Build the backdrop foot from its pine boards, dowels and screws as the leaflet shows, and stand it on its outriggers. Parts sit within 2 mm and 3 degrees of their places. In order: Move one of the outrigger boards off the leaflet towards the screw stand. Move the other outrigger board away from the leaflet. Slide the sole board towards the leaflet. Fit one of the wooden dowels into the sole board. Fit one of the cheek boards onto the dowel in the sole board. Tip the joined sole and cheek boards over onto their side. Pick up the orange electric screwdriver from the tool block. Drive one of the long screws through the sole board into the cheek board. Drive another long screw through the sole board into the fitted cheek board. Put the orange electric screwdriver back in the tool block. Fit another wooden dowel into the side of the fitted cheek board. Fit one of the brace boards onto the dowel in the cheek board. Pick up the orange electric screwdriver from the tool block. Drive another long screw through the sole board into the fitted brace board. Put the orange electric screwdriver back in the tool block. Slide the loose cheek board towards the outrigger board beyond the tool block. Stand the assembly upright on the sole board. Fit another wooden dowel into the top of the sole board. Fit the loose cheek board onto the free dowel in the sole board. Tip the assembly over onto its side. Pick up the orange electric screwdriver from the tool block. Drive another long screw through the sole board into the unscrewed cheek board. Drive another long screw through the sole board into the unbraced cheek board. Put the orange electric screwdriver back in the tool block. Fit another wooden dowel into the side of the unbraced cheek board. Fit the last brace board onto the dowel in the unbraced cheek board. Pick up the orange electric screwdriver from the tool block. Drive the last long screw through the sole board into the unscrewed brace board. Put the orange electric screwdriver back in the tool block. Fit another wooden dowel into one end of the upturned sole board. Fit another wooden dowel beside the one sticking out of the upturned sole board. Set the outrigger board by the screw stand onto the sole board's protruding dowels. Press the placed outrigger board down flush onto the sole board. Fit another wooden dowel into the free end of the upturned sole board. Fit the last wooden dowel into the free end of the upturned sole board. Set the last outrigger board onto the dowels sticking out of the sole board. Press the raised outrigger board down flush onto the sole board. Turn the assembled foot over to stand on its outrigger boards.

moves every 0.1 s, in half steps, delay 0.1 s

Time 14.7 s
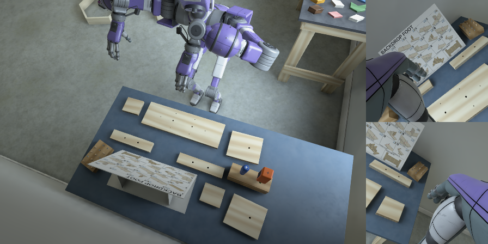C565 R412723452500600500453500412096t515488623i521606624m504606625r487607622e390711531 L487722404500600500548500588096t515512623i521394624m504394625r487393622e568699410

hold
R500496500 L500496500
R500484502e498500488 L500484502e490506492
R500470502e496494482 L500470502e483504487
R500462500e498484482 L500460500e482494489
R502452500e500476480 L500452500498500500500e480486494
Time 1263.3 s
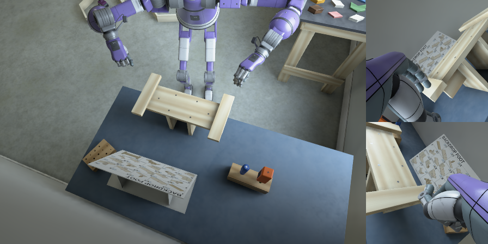C565 R419724429500600500532500405000t541582586i520543564m506539563r490538559e380722501 L551744413473585454569550552046t515484625i521423625m504422625r488422622e624713504

L461528544464492527500t500496500i500503500m500502500e498458510
L453530545460490528500t500501500i500499500m500501500e500504487
L450532544459488529500i500499500e505562478
L447532542457488530500t500501500
L440528527461490526500
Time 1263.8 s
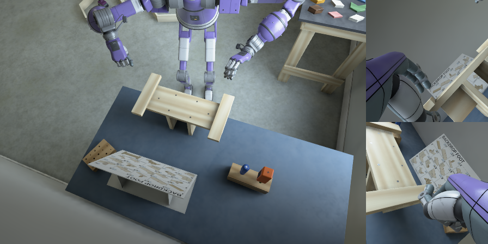C565 R418724428500600500532500405000t541582586i520543564m506539563r490538559e380722500 L537752426459549423544584530044t515483624i521424625m504424625r488423622e624716505

L427522505469492522500
L418520482476494519500
L412520470478494515500
L407516465479496512500
L404516463480496514500
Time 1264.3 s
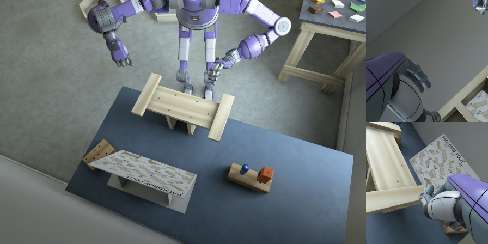C565 R419724428500600500532500405000t541582586i520543564m506539563r490538559e380722500 L515757421459521411528596510044t515483624i521424625m504424625r488423622e609758498

L405514462480496514500
L412514465482496513500e398568456
L422512472484496512500
L443508479488498508500
L468506489494500505500
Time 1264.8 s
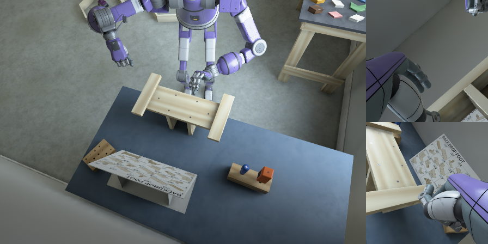C565 R418724428500600500532500405000t541582586i520543564m506539563r490538559e380722500 L493759413461501408516598494044t515483624i521424625m504424625r488423622e583777488

hold
L499502498
hold
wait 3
L502498499
hold
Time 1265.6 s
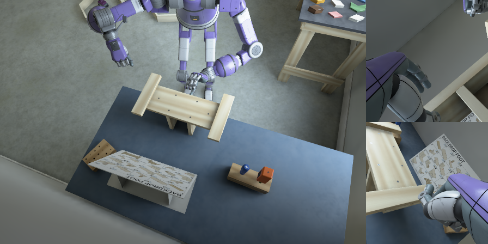C565 R419724428500600500532500405000t541582586i520543564m506539563r490538559e380722500 L491760412461500408515599493044t515483624i521424625m504424625r488423622e581777487

hold
hold
L498500492
L493500481
L485500465
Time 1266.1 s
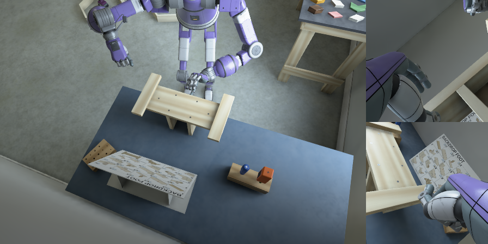C565 R419724428500600500532500405000t541582586i520543564m506539563r490538559e380722500 L491759410461500408515599493044t515483624i521424625m504424625r488423622e580777486

L479500452
L478500446
L478500446
L481500452
L484500463
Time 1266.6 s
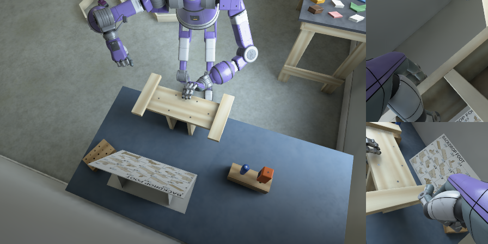C565 R419724428500600500532500405000t541582586i520543564m506539563r490538559e380722500 L485759397461500408515599493044t515483624i521424625m504424625r488423622e573776478

L490500476
L495500485
hold
hold
hold
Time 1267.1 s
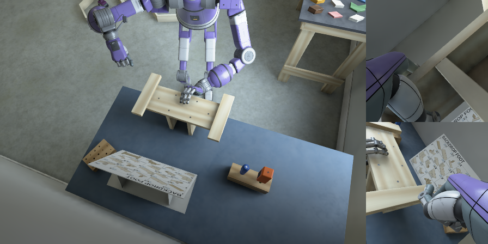C565 R419724428500600500532500405000t541582586i520543564m506539563r490538559e380722500 L483760392461500408515599493044t515483624i521424625m504424625r488423622e569775475

L500500500t500495500i500505500m500505500r500505500
hold
Lt500495500r500505500
Lt500496500i500504500m500505500r500505500
Lt500496500i500504500r500505500
Lt500496500i500504500m500504500r500506500
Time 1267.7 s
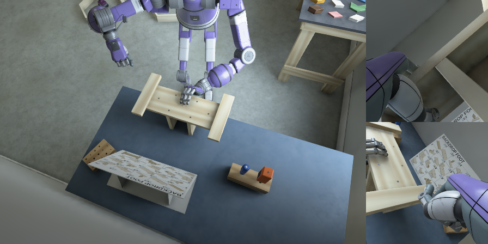C565 R419724428500600500532500405000t541582586i520543564m506539563r490538559e380722500 L483760392461500408515599494029t515476624i521431625m504431625r488431622e569775475

Lt500496500i500504500m500505500r500506500
Lt500496500i500504500r500506500
Lt500496500i500499500m500505500r500506500
Lt500496500i500499500m500505500r500506500
Lt500496500m499500500r500506500
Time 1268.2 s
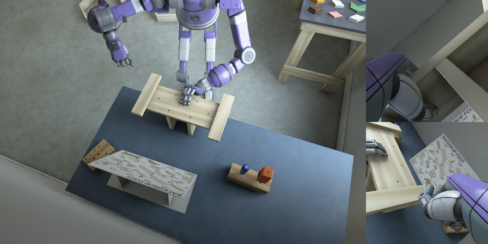C565 R419724428500600500532500405000t541582586i520543564m506539563r490538559e380722500 L483759392461500408515599493021t515471624i521433625m504436626r488439622e569775475

Lt500496500m500499500r500500499
Lt500495500
Lt500495500r500500499
Lt500499500i500501500m500501500
L500500500500498500500t502481492i499512496m500508497r500504499
Lt505463479i499524491m500514494r501507497
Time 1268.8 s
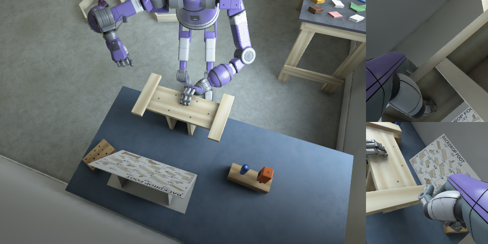C565 R419724428500600500532500405000t541582586i520543564m506539563r490538559e380722500 L483760392461500408515599493017t516466625i521432626m504435626r487439622e568775475

L500500500500500500500t507452467i499531487m501518492r501509496
Li499529487m501517492
Li499529487
hold
hold
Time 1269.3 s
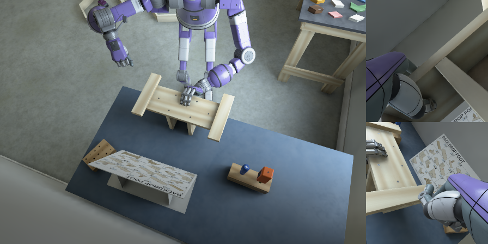C565 R419724428500600500532500405000t541582586i520543564m506539563r490538559e380722500 L483760392462500408516599493012t517463624i523435625m504437625r488440621e569775475

hold
L499494498504500498500
L497484490508500498500
L494472474517500494500
L489460459526500489500
L486460458530500489500
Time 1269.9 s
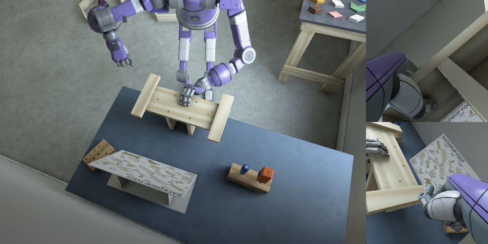C565 R418724428500600500532500405000t541582586i520543564m506539563r490538559e380722500 L482758390462508408519598501012t518464624i523436625m504439625r488441621e569775475

R501500502 L486460467530500489500i497526488m501513494r501505499e483488479
L486460471532500489500e503458452
L483464470536500487500t506450466i498526487m501513493r500505498e516426428
L485478469540500482500r500503499e515410421
L487488469542500482500e507406428
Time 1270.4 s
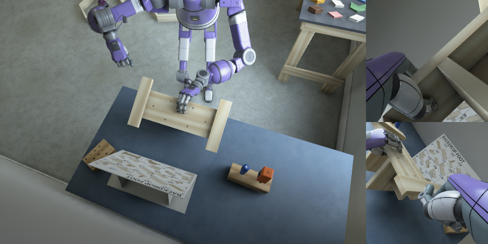C565 R419724428500600500532500405000t541582586i520543564m506539563r490538559e380722501 L478752378465545418532588535011t520466624i520438624m504441624r488445620e568762461

L488494470545500482500e500406436
L490500476545500482500i499526488m500511495r500498501e492412448
L491502478543500483500e482416455
L492504479543500483500e473422462
L493510481544500485500e467432469
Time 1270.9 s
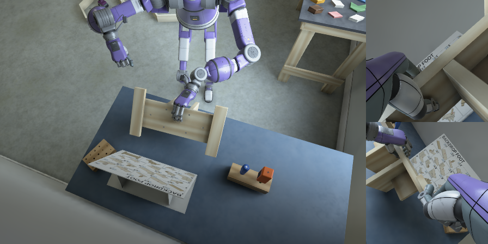C565 R419724428500600500532500405000t541582586i520543564m506539563r490538559e380722500 L475755372476577441544563564011t520466624i520438624m504441623r488444621e565743449

L493514486544500485500e458442474
L495512489538500486500e457454481
L495506494526500489500e465468488
L498498496517500494500e477480494
hold
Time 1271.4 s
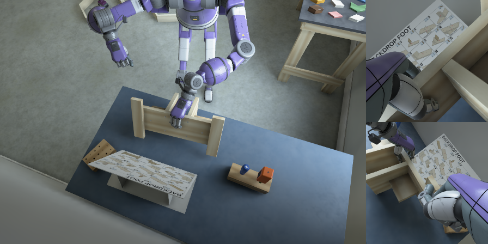C565 R418724428500600500532500405000t541582586i520543564m506539563r490538559e380722501 L474762368488595472551530581011t520466624i520438624m504441624r488444621e555731443

hold
hold
hold
hold
hold
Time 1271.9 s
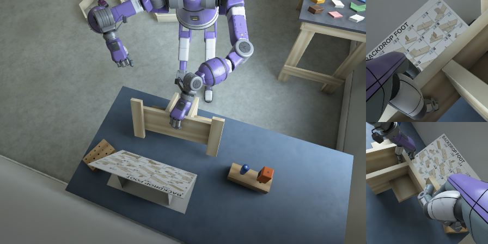C565 R419724428500600500532500405000t541582586i520543564m506539563r490538559e380722500 L474763368489596475551527581011t520466624i520438624m504441624r488444621e554730443

L500488504
hold
L500488504
hold
hold
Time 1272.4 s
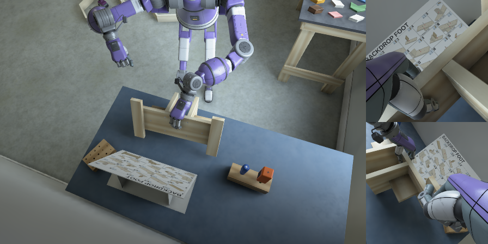C565 R419724428500600500532500405000t541582586i520543564m506539563r490538559e380722501 L474762369489596475551527581011t520466624i520438624m504441624r488444621e554730443

hold
hold
hold
L499494503505502497500
L501498502510504497500
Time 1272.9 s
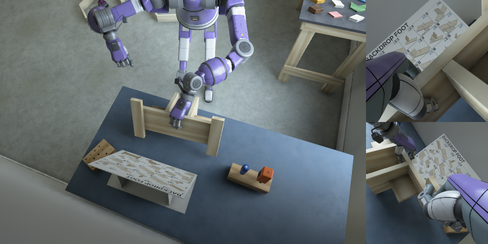C565 R419724428500600500532500405000t541582586i520543564m506539563r490538559e380722501 L474762369489596475551527581011t520466624i520438624m504441624r488444621e554730443

L500504500515506495500
L502508499521508492500
L500510500517508494500
L501508502512506497500
L501504502
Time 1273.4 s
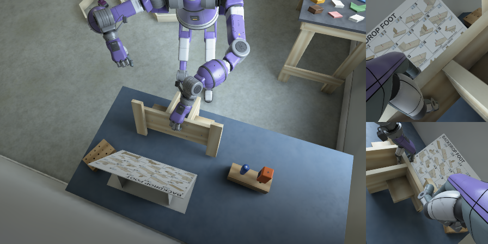C565 R418724428500600500532500405000t541582586i520543564m506539563r490538559e380722501 L474767368493599488558514581012t520466624i520438624m503441624r488443621e548729442

L501498502504500498500
hold
Li500527487m501513493r500501499
L501490502502500499500
hold
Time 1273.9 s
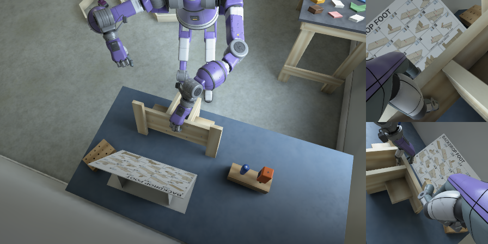C565 R419724428500600500532500405000t541582586i520543564m506539563r490538559e380722501 L474769368493599490558512580011t520466624i520437624m503441624r488443621e547729442

Lr500503499
hold
L501498502t501469486i499516494m501507497r500502499
Lt500497499i500502500m500501500r500499500
Lt500501500i500499500m500499500r500498500
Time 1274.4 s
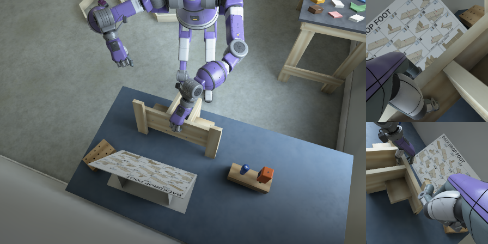C565 R419724428500600500532500405000t541582586i520543564m506539563r490538559e380722500 L474769368493599490558512580012t520466624i521437624m504441624r488444620e547729442

Lt500501500i500498500m500498500r500498500
Lt500501500i500498500m500498500r500497500
Lt500501499i500498500m500497500r500497500
Lt498510499i500492500m500492500r500490501
Lt496514500i500486501m500486501r500486501
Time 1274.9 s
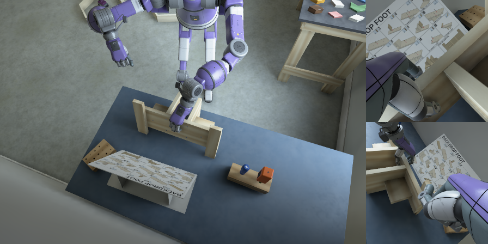C565 R419724428500600500532500405000t541582586i520543564m506539563r490538559e380722501 L474768369493599491558511580022t520471624i521432625m503436624r488438620e547729442

Lt496512500i500487501r500486501
Lt497506500i500493500r500491501
Lt498502500i499500500
Li500503500m501499500r500498500
Lt499500500i500503500
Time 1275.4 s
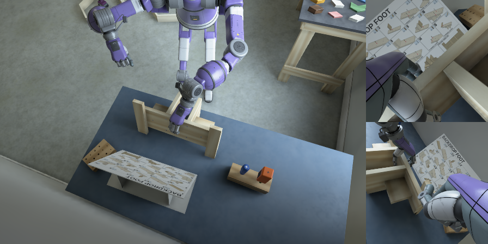C565 R419724428500600500532500405000t541582586i520543564m506539563r490538559e380722501 L474769369494599491558511580045t516483624i521421626m503424625r488424622e547729442

hold
L501496502
L501486502
L501468502e508478498
L503448505
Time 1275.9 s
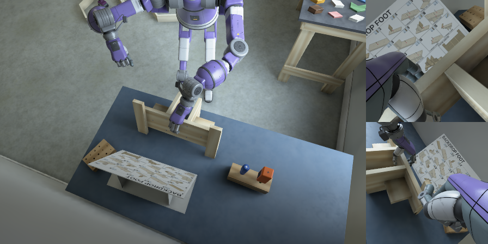C565 R419724428500600500532500405000t541582586i520543564m506539563r490538559e380722501 L474767369494599491558511580044t515483624i521424625m504424625r488423621e547728442

L505434506
L505430506
L504438507
L503454505
L501474502
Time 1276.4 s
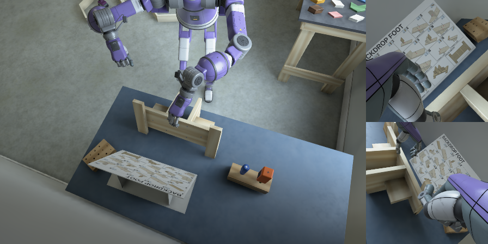C565 R419724428500600500532500405000t541582586i520543564m506539563r490538559e380722500 L475750371494599491558511580044t515483624i521424625m504424625r488423621e549720441

hold
L500498500
L500500500
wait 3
L499502498
L499504498
hold
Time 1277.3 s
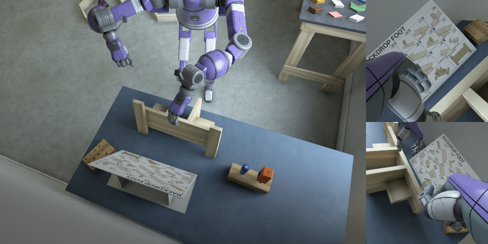C565 R419724428500600500532500405000t541582586i520543564m506539563r490538559e380722500 L475748371494599491558511580044t515483624i521424625m504424625r488423621e549718441

hold
hold
L500486500
L500470500
L500448500
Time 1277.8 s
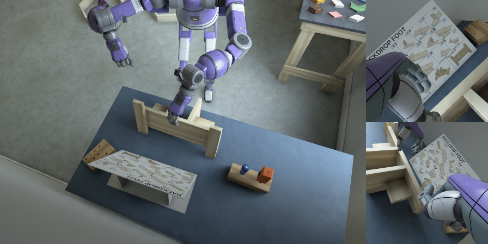C565 R419724428500600500532500405000t541582586i520543564m506539563r490538559e380722500 L475746371494599491558511581044t515483624i521424625m504424625r488423621e549718441

L500436500
L500444500e495464503
L500464500
L500482500
hold
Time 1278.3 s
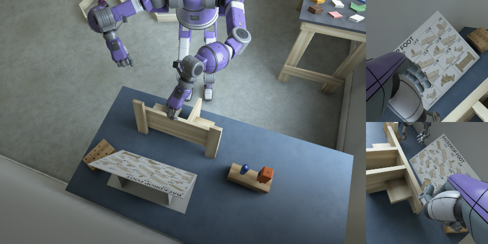C565 R419724428500600500532500405000t541582586i520543564m506539563r490538559e380722501 L475733371494599491558511581044t515483624i521424625m504424625r488423621e547710441

hold
hold
B500498500
B498492499
B496484499
B494476498
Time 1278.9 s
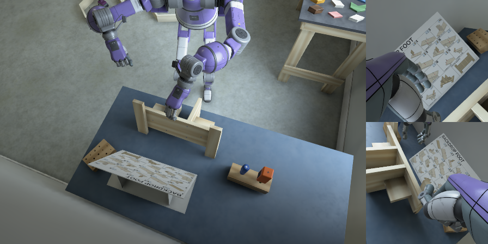C565 R417724429499600500532500405000t541582586i520543564m506539563r490538559e378722501 L473733371493599491558511580044t515483624i521424625m504424625r488423621e545709442

B493472498
B492471498
B493473498
L504500498 B494477498
B496486499
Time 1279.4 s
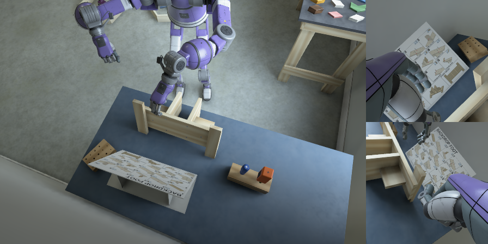C565 R399724436500600500531500405000t541582586i520543564m506539563r490538559e362722509 L455733378494599491559511580044t515483624i521424625m504424625r488423621e528709448

B498494500
hold
hold
hold
hold
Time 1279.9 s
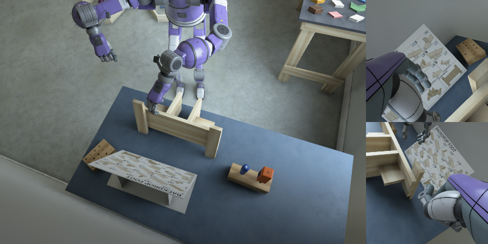C565 R399724437500600500531500405000t541582586i520543564m506539563r490538559e360722509 L455733378494599491559511580044t515483624i521424625m504424625r488423621e527709448

hold
hold
L511488499
L521472498
L540448495
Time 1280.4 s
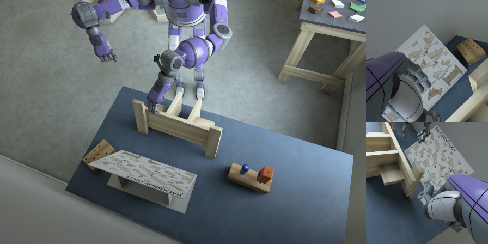C565 R398724437500600500531500405000t541582586i520543564m506539563r490538559e360722509 L456731378494599491559511580044t515483624i521424625m504424625r488423621e527709448

L553432494
L559422493
L561420492
L559422493
L555426495
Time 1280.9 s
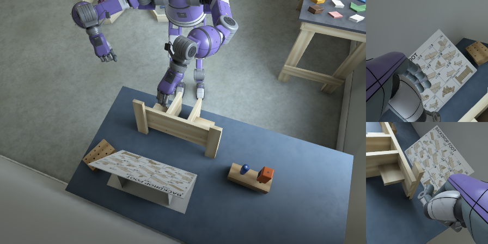C565 R398724437500600500531500405000t541582586i520543564m506539563r490538559e360722509 L471712376493599491559511580044t515483624i521424625m504424625r488423621e532700449

L545442495
L527466495
L514482497
hold
hold
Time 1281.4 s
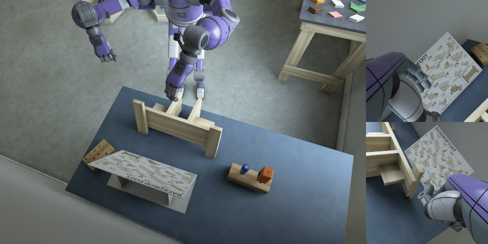C565 R398724437500600500531500405000t541582586i520543564m506539563r490538559e360722509 L479700375494599491559511580044t515483624i521424625m504424625r488423621e533692451

hold
Rt500500501i500496504
Rt503488516i500492525m500498512r500498505
Rt500456536i501511553m499510542r500499528
Rt486426535i504550559m499540558r499520555
Rt476424520i501569533m498561546r498556556
Rt480445502i500552506m499551520r498568533
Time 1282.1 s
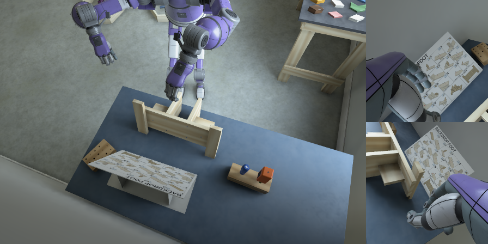C565 R398724437500600500531500405022t536528626i522570625m504560616r489544603e360722509 L479701375494599491559511580044t515483624i521424625m504424625r488423621e533692451

Rt486473496m500530503r499544508
Rt492489497m500515500r500520498
Rr500509498
hold
Rt499500500
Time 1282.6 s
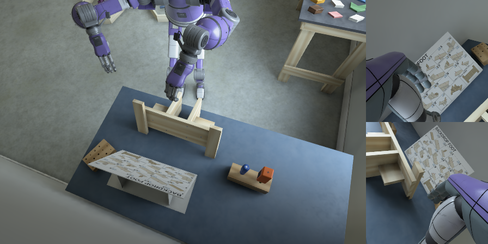C565 R398724437500600500531500405096t516488623i521606624m504606625r488607621e360722509 L479701375494599491559511580044t515483624i521424625m504424625r488423621e533692451

Rt499502501i500496502m500499500r500498500
R503492501496498504500t500507502i500488502m500493500r500492500
R509482500490494512500t500511501i500484501m500488500r500487500
R524472499484488522500t500514501m500488500r500488500 L500500500
R539468498477482530500t500511500i500491499m500488500r500488500
R562476494471480535500t500510500i500489500m500488500r500487500
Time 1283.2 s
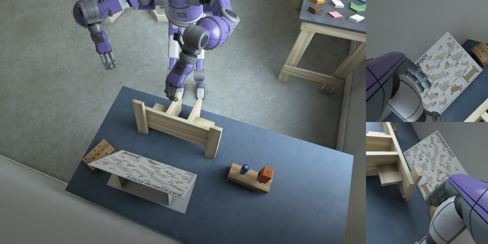C565 R402719436488599490538495408075t515501625i521589625m504593625r488593621e362720506 L479701375494599491559511580044t515483624i521424625m504424625r488423621e533692451

R582488490470478538500t500511500i500488500m500488500r500488500
R593498489470478538500t500511500i500495500m500489500r500494500
R599504488468476539500t500509500i500496500m500495500r500495500
R598506486468476539500t500502500m500496500r500496500
R598506486468476539500t500502500
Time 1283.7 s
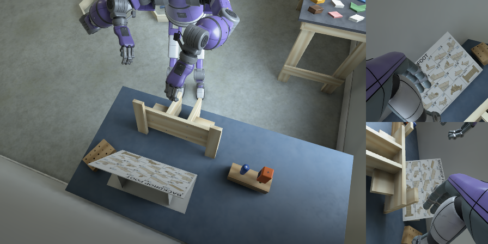C565 R424717432460581457560487421047t515516625i521577625m504578626r488579621e371720490 L479701375494599491559511580044t515483624i521424625m504424625r488423621e533692451

R598504486468478539500t500506499i500496499m500496499
R600506485470478538500t500500499i499500500m500499500e563490439
R600506485471478535500t499500500i500501500
R602506485472478534500t500498500m500501500
R599506484471480532500m500501500
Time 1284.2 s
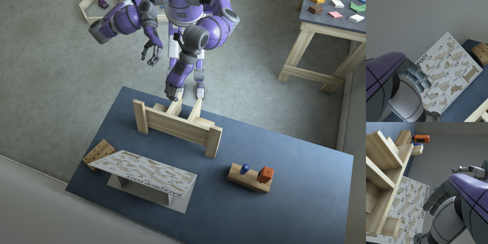C565 R451717427449547428579492439044t515517624i521576625m504576625r488577621e389719474 L479701375494599491559511580044t515483624i521424625m504424625r488423621e533692451

R597508483471480532500
R591514485475482530500e562492467
R579524487478484527500e553496476
R557548489482486522500e531516487
R530574494489490514500e513538498
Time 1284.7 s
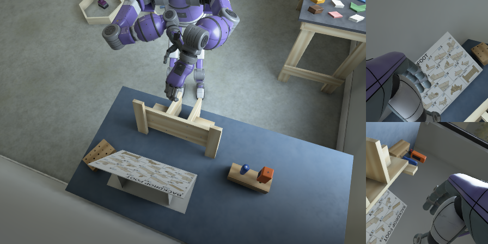C565 R476720422453513413588504453044t515517624i521576625m504576625r488577621e405719465 L479701375494599491559511580044t515483624i521424625m504424625r488423621e533692451

R514592497491494509500e502550504
R506602499495494507500e498556510
R503604501496496506500e496556511
R503604501496496504500e500554513
R504604498494496505500e502550513
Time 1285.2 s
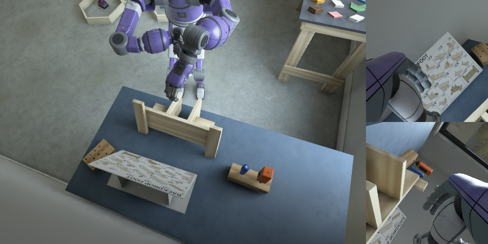C565 R479743421457504410590508457044t515517624i521576625m504576625r488577621e405731467 L479701375494599491559511580044t515483624i521424625m504424625r488423621e533692451

R504604498495496507500
R503602501496496506500
R503594501496496506500e510544515
R503576501e512532510
R502552499499498503500
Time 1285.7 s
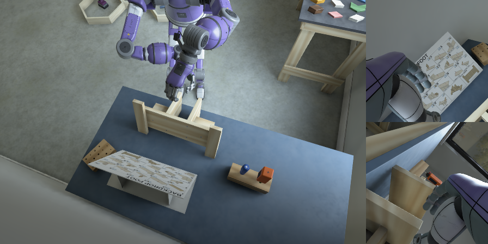C565 R481771421460497408591511460044t515517624i521576625m504576625r488577621e408745471 L479701375494599491559511580044t515483624i521424625m504424625r488423621e533692451

R502528499
hold
R500500500500500500500
hold
hold
R496500493
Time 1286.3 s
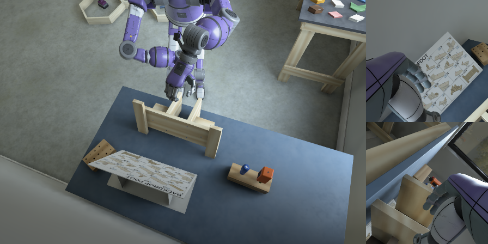C565 R481778421461495408591512461044t515517624i521576625m504576625r488577621e409748472 L479701375494599491559511580044t515483624i521424625m504424625r488423621e533692451

R491498482
R486498467
R482498455
R479496454e488480495
R481496458e490480494
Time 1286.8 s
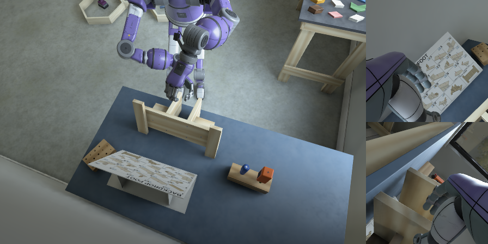C565 R477778412461495408591512461044t515517624i521576625m504576625r488577621e406745472 L479701375494599491559511580044t515483624i521424625m504424625r488423621e533692451

R487498471e495488498
R494500483
R496500491
hold
R500500500
